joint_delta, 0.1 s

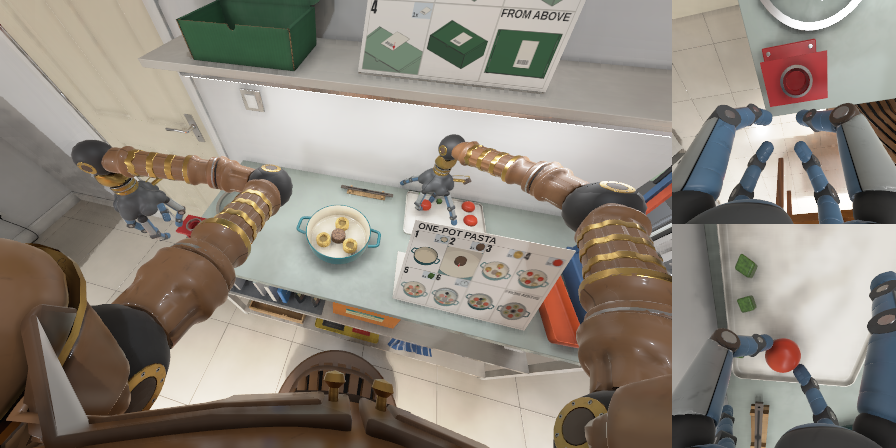R joints 34 79 -105 65 85 -72 -102, 822 -266 50, 0 -1 -100, -72 70 -1, 50, tips 0 -35 179, 139 0 163, 0 34 179, -139 0 163. L joints -6 67 86 108 -69 -101 21, 476 648 170, 0 0 -100, 50 -87 0, 54, tips 0 37 179, 36 0 179, 0 -36 179, -36 0 179. Torso joints 445. Base. Camera 112 12 819, 58 9 -81, 15 -99 0

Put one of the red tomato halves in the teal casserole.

R504524498516521490505485t500502498i499500501m500498499r502500501 L500501499500499499500501t500500500i500500500m500500500r500500500 T498 B500500500
